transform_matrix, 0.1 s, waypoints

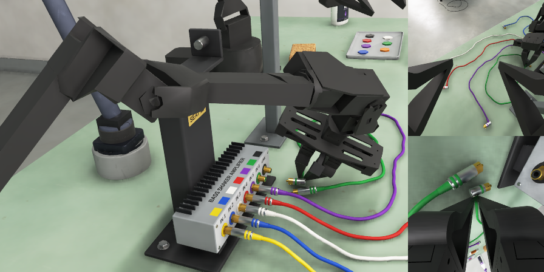R 325 22 18, -44 32 -84, -90 -9 43, 6. L 412 274 214, 56 -57 -61, -71 -70 0, 66. Camera 458 -606 428, -38 80 -46, 92 38 -10
right matrix: -0.063 -0.898 -0.436 0.325 -0.943 -0.089 0.321 0.022 -0.327 0.431 -0.841 0.018; gripper: 0.006
left matrix: 0.431 -0.710 0.557 0.412 -0.429 -0.704 -0.566 0.274 0.794 0.004 -0.608 0.214; gripper: 0.066

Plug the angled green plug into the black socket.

right matrix: -0.204 -0.912 -0.356 0.339 -0.916 0.050 0.398 0.001 -0.345 0.408 -0.845 0.047; gripper: 0.001
left matrix: 0.432 -0.709 0.557 0.412 -0.426 -0.705 -0.567 0.274 0.794 0.008 -0.607 0.214
